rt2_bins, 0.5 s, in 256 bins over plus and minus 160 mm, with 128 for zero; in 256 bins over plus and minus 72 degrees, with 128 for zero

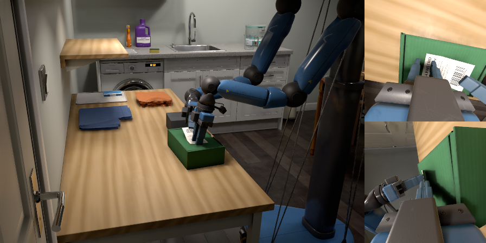R 592 -14 105, 27 90 -33, 4 -36 -93, 0. L 599 91 90, 21 1 -98, 8 -100 1, 28. Base. Camera 983 1282 626, -24 -91 -34, -97 25 1

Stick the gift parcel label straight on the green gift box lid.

0 128 128 128 128 128 128 211 128 128 128 128 128 128 178 128 128 128
